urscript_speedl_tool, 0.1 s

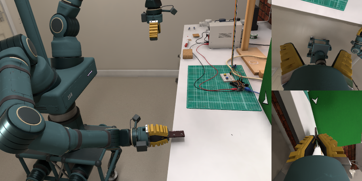R 50 544 602, 100 0 0, 0 -100 -9, 3. L 59 300 989, 0 100 -5, -19 -5 -98, 87. Camera 1324, -5 50 86, 99 11 0

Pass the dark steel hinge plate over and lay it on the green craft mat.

speedl(in_tool([0.126, 0.099, 0.079, 0.01, 0.03, 0.71]), a=5) # right
rq_move(246) # right
speedl(in_tool([0.142, 0.079, 0.089, -0.32, 0.05, -0.17]), a=5) # left
rq_move(30) # left
